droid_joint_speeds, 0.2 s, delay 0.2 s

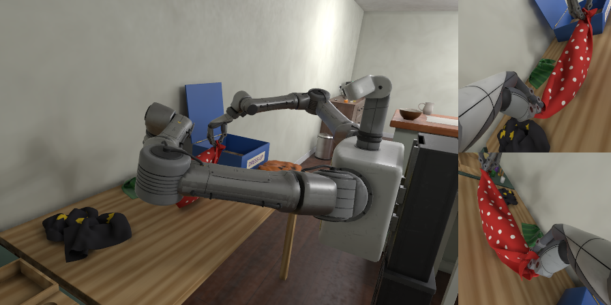R joints 96 73 -87 106 93 -48 21, 698 -241 1026, 0 0 -100, 82 57 0, 0, tips 17 42 134, 26 58 136, 4 59 137, -11 52 132. L joints 84 63 -68 107 80 -61 32, 698 156 1025, 0 0 -100, -82 58 0, 0, tips 18 -48 133, 27 -55 136, 5 -50 135, -11 -52 131. Torso joints 625. Base. Camera -2 921 1426, 45 -84 -31, -87 -50 7

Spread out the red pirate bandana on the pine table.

[-0.06, 0.14, -0.24, 0.36, -0.39, 0.24, 0.34, 1.00, 0.000, 0.000, 0.000, 0.000, 0.000, 0.000, 0.000, 0.000, 0.000, 0.000, 0.000, 0.000, -0.21, 0.10, -0.06, 0.35, -0.32, 0.10, 0.28, 1.00, 0.000, 0.000, 0.000, 0.000, 0.000, 0.000, 0.000, 0.000, 0.000, 0.000, 0.000, 0.000, 0.001, 0.000, 0.000, 0.00]
